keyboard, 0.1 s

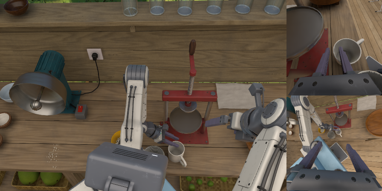R 200 643 372, -22 87 44, 95 30 -12, 80. L 117 1207 618, 75 67 -4, -5 0 -100, 29. Camera 1292, -4 79 61, 100 5 0

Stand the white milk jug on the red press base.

L> a6 r6 w1
